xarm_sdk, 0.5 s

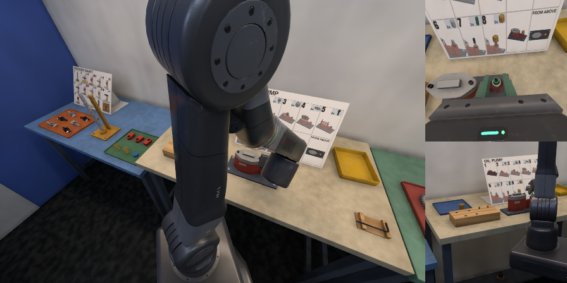R 245 -362 965, 57 -46 -68, -63 -78 0, 28. Camera -91 -22 1477, 70 -18 -69, -25 -97 0
arm.set_servo_cartesian([244.6, -362.1, 965.1, 179.7, -47.2, -38.6])
arm.set_gripper_position(213)

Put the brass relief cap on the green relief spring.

arm.set_servo_cartesian([245.4, -334.2, 1002.7, 179.9, -47.2, -35.2])
arm.set_gripper_position(414)
